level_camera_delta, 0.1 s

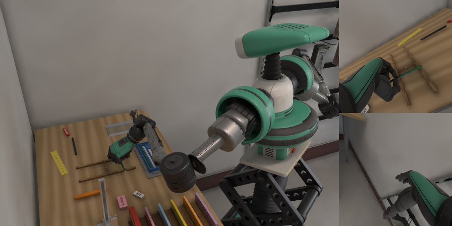R 586 747 1636, 0 100 0, -78 0 63, 96, tips 15 -12 123, 21 106 124, 4 106 125, -13 107 122, -28 104 102. L -206 841 1060, -7 98 17, 93 0 38, 0, tips 18 -37 106, 19 -54 108, 6 -44 64, -10 -42 58, -21 -41 53. Base. Camera 901, 0 50 87, 100 -1 0

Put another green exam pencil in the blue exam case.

R500500500 L555504543500500499501t501496499i501504498m500500500r500500501l501500500 B500500500
